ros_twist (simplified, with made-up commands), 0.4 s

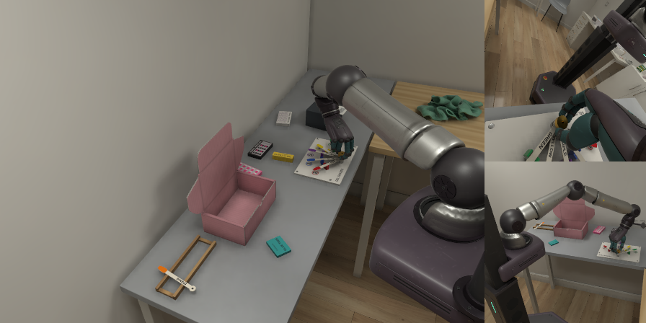R 507 -291 46, 0 0 -100, -94 33 0, 17, tips 16 30 124, 23 64 125, 6 61 125, -10 43 56, -22 42 51. Base. Camera -85 689 840, 60 -53 -59, -69 -72 -5

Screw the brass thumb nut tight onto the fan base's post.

twist: {linear: {x: 0.000, y: 0.000, z: 0.000}, angular: {x: 0.00, y: 0.00, z: 0.00}}
gripper: {position: 0.028}
thumb: {thumb_x: -0.010, thumb_y: -0.072, thumb_z: 0.018}
index: {index_x: 0.004, index_y: 0.048, index_z: 0.010}
middle: {middle_x: 0.000, middle_y: 0.037, middle_z: 0.008}
ring: {ring_x: 0.000, ring_y: 0.000, ring_z: 0.000}
little: {little_x: 0.000, little_y: 0.000, little_z: 0.000}
cmd_vel: {linear: {x: 0.000, y: 0.000}, angular: {z: 0.000}}
